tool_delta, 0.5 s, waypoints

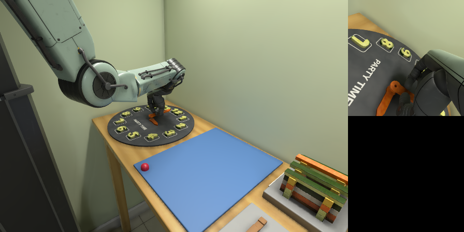R -86 376 781, -1 100 2, -54 -2 84, 4, tips 22 38 129, 25 68 130, 8 54 78, -13 51 69. Base. Camera 1270, 0 44 90, 100 0 0

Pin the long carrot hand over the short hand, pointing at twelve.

R500500510500500500497t501505497i500497499m500500500r500500500
